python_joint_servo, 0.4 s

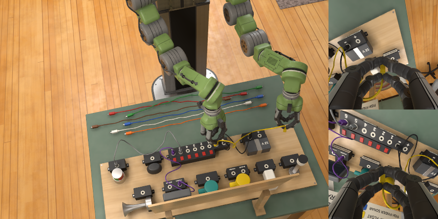R joints -18 29 40 55 121 140 28, 650 -30 201, 27 0 -96, -39 91 -11, 0, tips 18 -3 145, 18 6 146, -18 6 147, -18 -9 147. L joints 7 20 51 53 129 139 5, 650 261 200, 28 -1 -96, 41 91 11, 0, tips 18 3 145, 18 -6 146, -18 -8 147, -18 7 147. Torso joints 690. Base. Camera 1217 -239 1496, -49 3 -87, 19 98 -8
right.servo_j([-0.322, 0.508, 0.700, 0.960, 2.114, 2.440, 0.491])
right.gripper.move(0.000)
right.move_thumb(0.018, -0.003, 0.145)
right.move_index(0.018, 0.006, 0.146)
right.move_middle(-0.018, 0.006, 0.147)
right.move_ring(-0.018, -0.009, 0.147)
left.servo_j([0.130, 0.355, 0.894, 0.929, 2.254, 2.432, 0.093])
left.gripper.move(0.000)
left.move_thumb(0.018, 0.003, 0.145)
left.move_index(0.018, -0.006, 0.146)
left.move_middle(-0.018, -0.008, 0.147)
left.move_ring(-0.018, 0.007, 0.147)
torso.move(0.690)
base.move(0.000, 0.000, 0.000)

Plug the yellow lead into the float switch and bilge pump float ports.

right.servo_j([-0.381, 0.449, 0.597, 1.169, 2.265, 2.277, 0.841])
right.move_thumb(0.018, 0.029, 0.121)
right.move_index(0.018, -0.038, 0.108)
right.move_middle(-0.018, -0.040, 0.106)
right.move_ring(-0.018, 0.038, 0.108)
left.servo_j([0.116, 0.256, 0.829, 1.150, 2.416, 2.353, 0.382])
left.move_thumb(0.018, -0.028, 0.122)
left.move_index(0.018, 0.038, 0.109)
left.move_middle(-0.018, 0.039, 0.107)
left.move_ring(-0.018, -0.039, 0.108)
